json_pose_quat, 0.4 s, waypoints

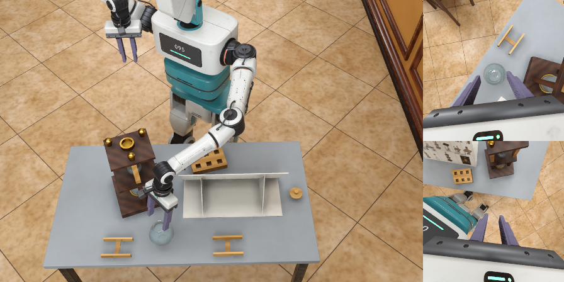R 291 -140 505, 0 0 -100, 56 -83 0, 32. L 679 249 179, 24 -5 -97, -22 -98 0, 76. Base. Camera 1207 873 1655, -51 -35 -79, -55 84 -2
{"right": {"position": [0.291, -0.140, 0.505], "rotation": [0.000, 0.956, 0.293, 0.000], "gripper": 0.032}, "left": {"position": [0.679, 0.249, 0.179], "rotation": [0.014, 0.986, -0.108, 0.123], "gripper": 0.076}, "base": [0.000, 0.000, 0.000]}

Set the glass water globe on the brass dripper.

{"left": {"position": [0.679, 0.249, 0.125], "rotation": [0.014, 0.987, -0.096, 0.129]}}
